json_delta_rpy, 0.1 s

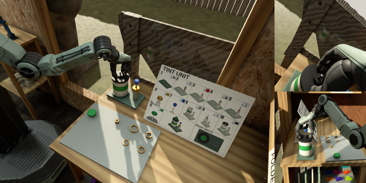R 640 373 159, 1 2 -100, 17 98 2, 48, tips 20 24 148, 30 91 150, 8 91 149, -13 48 78. Camera 1012 -292 770, -26 67 -70, 91 41 5

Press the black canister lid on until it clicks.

{"arm": {"position": {"x": 0.3, "y": 0.4, "z": -3.7}, "grip": 0.39, "thumb": {"thumb_x": 0.0, "thumb_y": 6.4, "thumb_z": -0.5}, "index": {"index_x": -0.3, "index_y": -3.7, "index_z": -0.2}, "middle": {"middle_x": 0.0, "middle_y": -2.7, "middle_z": -0.2}, "ring": {"ring_x": 0.0, "ring_y": 0.7, "ring_z": -3.6}}}
